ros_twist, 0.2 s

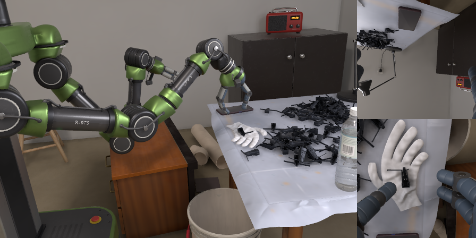R 738 98 714, 8 3 -100, -99 -9 -9, 49, tips 0 -34 145, 12 33 147, -12 33 147. L 553 376 779, 81 26 -53, -31 95 0, 126, tips 0 75 145, 12 -74 147, -12 -74 147. Camera 475 -958 1093, 5 93 -36, 99 -8 -7

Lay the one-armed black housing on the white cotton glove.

finished: true
